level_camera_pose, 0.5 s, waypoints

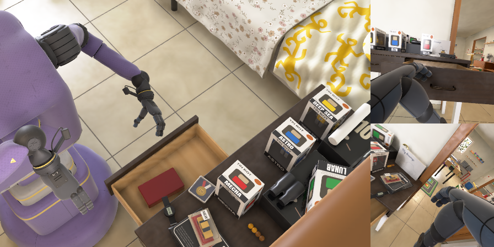R -278 1075 389, 0 100 0, 64 0 -77, 83, tips 17 -11 104, 26 92 107, 7 92 107. L -137 1460 783, -23 57 -79, -82 32 48, 83, tips 17 18 100, 26 -99 103, 7 -99 103. Camera 2162, 0 87 48, 100 -1 0
R431769347500600500564500423083t500500500i500500500m500500500 L466865446477557421418532548083t500500500i500500500m500500500

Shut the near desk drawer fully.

R430769347500600500564500423083 L476867433477557421418532547083
